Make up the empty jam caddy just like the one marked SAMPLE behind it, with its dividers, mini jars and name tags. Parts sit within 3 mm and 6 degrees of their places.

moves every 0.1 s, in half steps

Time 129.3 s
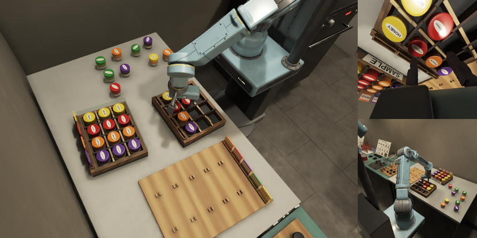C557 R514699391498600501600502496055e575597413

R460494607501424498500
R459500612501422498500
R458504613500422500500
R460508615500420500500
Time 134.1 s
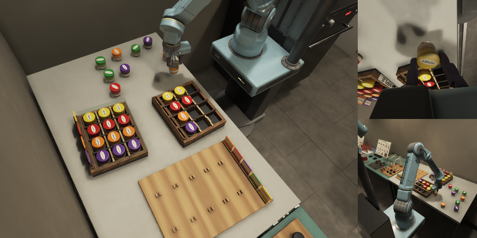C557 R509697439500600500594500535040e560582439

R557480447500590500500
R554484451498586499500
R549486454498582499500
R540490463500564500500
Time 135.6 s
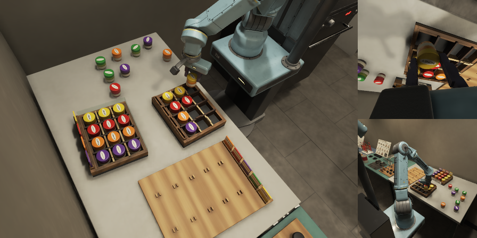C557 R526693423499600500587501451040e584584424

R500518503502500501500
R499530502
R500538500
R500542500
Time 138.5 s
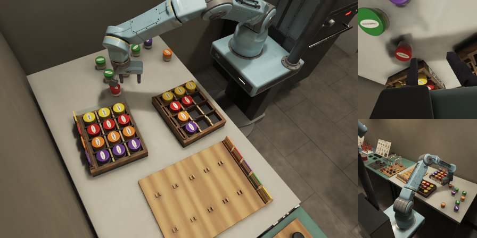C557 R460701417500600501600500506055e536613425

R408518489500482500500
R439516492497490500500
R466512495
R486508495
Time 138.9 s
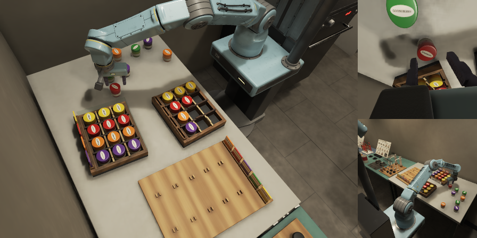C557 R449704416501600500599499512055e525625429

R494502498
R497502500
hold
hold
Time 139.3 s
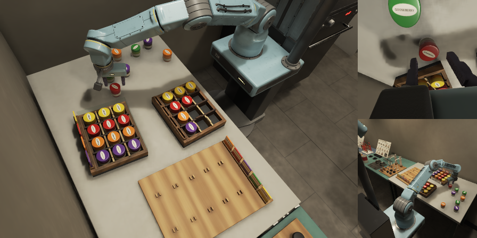C557 R448705416501600500599500512055e524626429

hold
R500508500502498501500
R500518500
R501524498
R503524500
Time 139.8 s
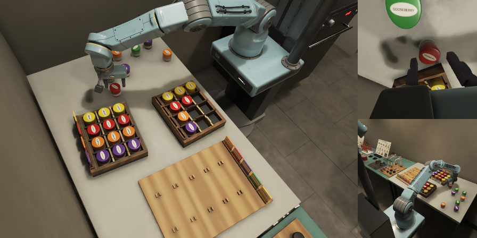C557 R448708416500600501599500513055e524628428

R504518501
R504510501
R504504501
hold
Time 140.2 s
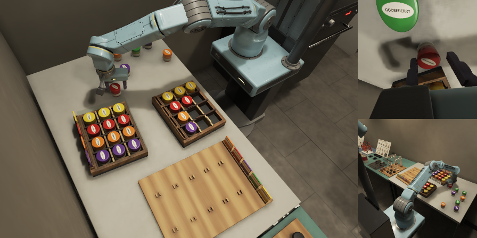C557 R449711416500600501599500513055e524628428

hold
R500500500500500500479
hold
hold
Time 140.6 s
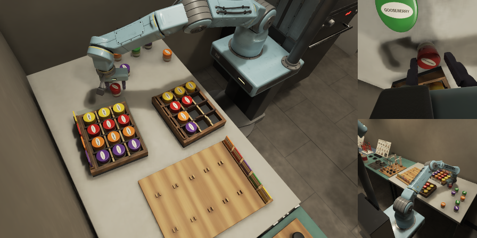C557 R449711416500600501599500513050e524628428

hold
hold
hold
hold
R499500502500500500490
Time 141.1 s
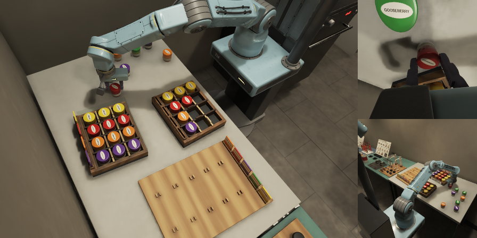C557 R449711416500600501599500513041e524628428

hold
hold
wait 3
R500486500
R504470498500496500500
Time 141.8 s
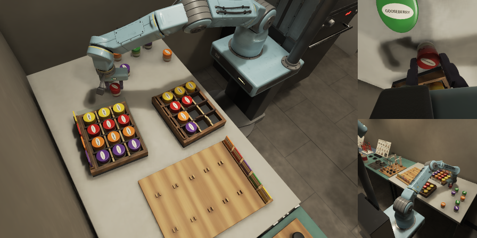C557 R449710416500600501599500513041e524628428

R527456497500476500500
R554450495500454500500
R578452493500432500500
R594462490500416500500
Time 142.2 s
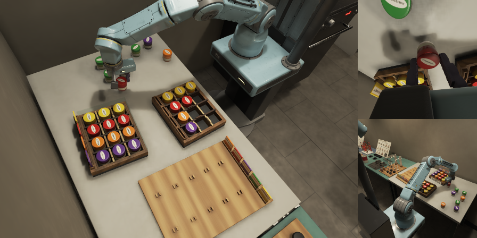C557 R459700415499600500590500543041e532614429

R603474489500410500500
R606478489500408500500
R604482490503408500500
R604484490503408500500
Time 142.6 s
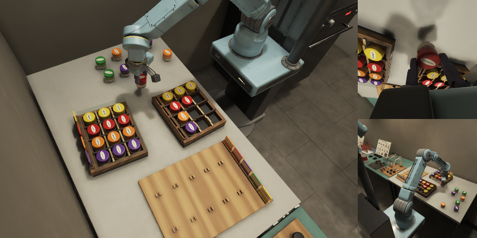C557 R481695413499600500542501591041e544596434

R603486489500408500500
R602488491500408500500
R603490492500410500500
R602492491500410500500
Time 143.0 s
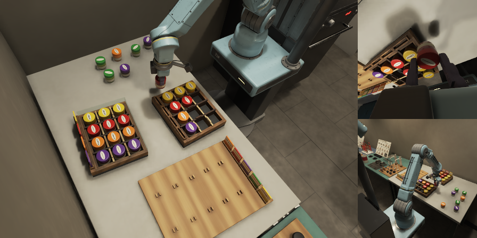C557 R504693411499600499475501597041e554585441

R602494491502410501500
R602496491502410501500
R602498491500412500500
R596498492500416500500
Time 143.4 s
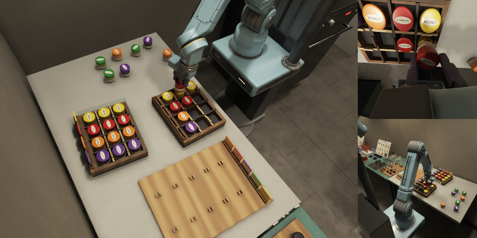C557 R523692409499600499425500566041e562578446

R585500493500436500500
R569502494501460498500
R548504496501480498500
R531506498
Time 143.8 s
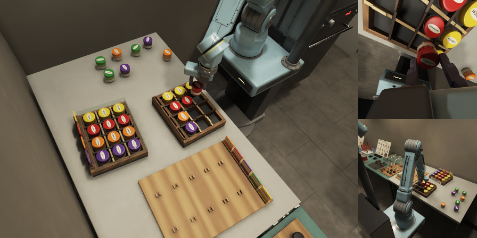C557 R540692407500600499404500529041e568575447

R518506499500500500500
hold
R503500500
hold
hold
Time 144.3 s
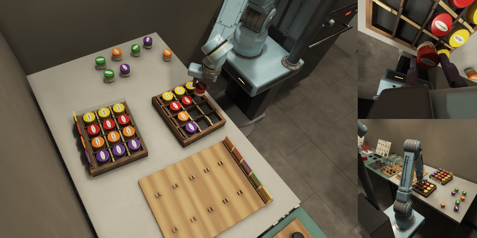C557 R543693407500600499404500528041e569575447

R500500500
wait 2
R499510502
R498522503503500500500
R499534502
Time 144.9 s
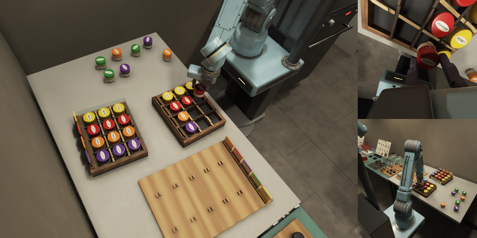C557 R543696407500600500404500528041e567576445

R498538499
R500542500
R500542500
R500532500
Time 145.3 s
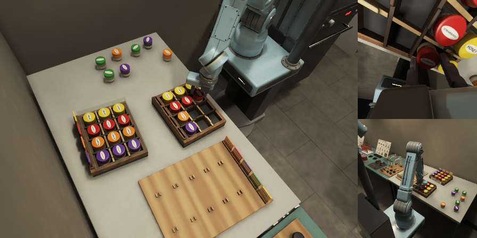C557 R543705407500600501404500528041e563581439

R500520500
R500510500
R500506500500502500510
R500504500500500500509
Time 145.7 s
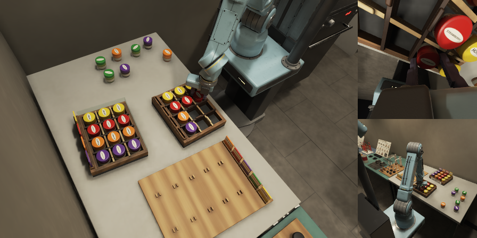C557 R543707407500600500404500529043e562583437

hold
hold
hold
hold
R503490500
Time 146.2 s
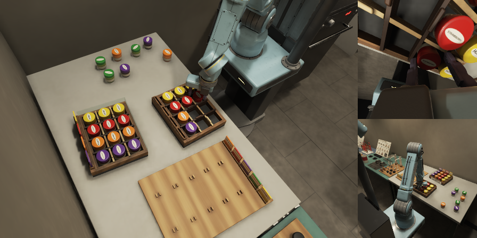C557 R543708407500600501404500528050e562583437

R504478501500502500500
R498466509500508500500
R487462520500516500505
R466468549500538500500
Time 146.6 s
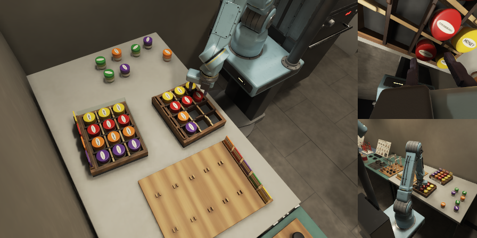C557 R543702408500600500405500532050e565579442

R448478576500560500500
R436490597500574500500
R431498603500578500500
R430504605500580500500
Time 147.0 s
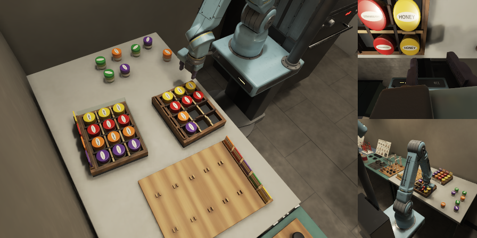C557 R532698426500600500429500571055e561576451

R430506605502582501500
R430512608502582501500
R432514602500578500500
R437518595500568500500
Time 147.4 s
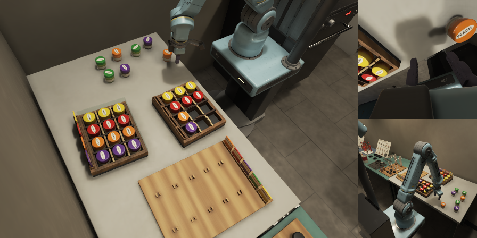C557 R515701451500600500490500600055e553578459

R446518582500554500500
R463516557500530500500
R479512532
R492508514
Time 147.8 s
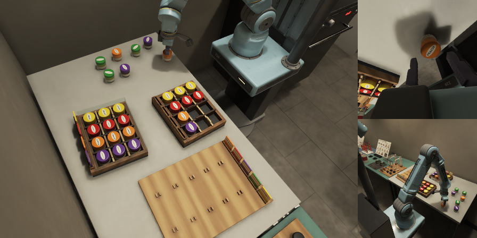C557 R507704464500600500516500599055e545581464

R496504505
hold
hold
R500500500
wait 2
R501508498500502500500
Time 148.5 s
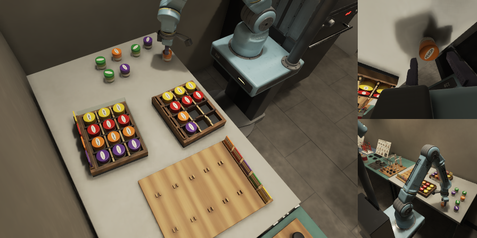C557 R506705465500600500515500599055e544581464

R501518498
R501524498
R500524500
R500516503
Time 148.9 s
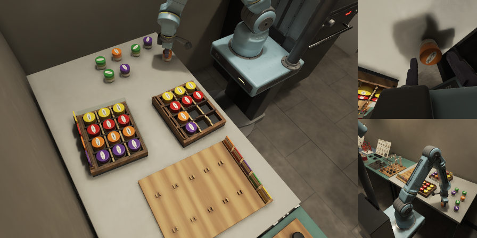C557 R506709465500600500516500599055e540584464

R501510506
hold
hold
R500500500
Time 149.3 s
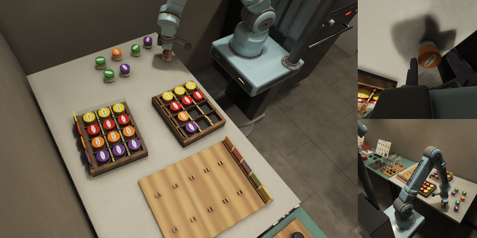C557 R506710465500600500516500599055e539585464

R500500500500500500479
hold
hold
hold
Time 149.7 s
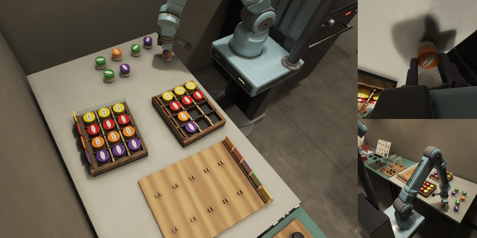C557 R506710465500600500516500599041e539585464

hold
hold
hold
R500500500500500500490
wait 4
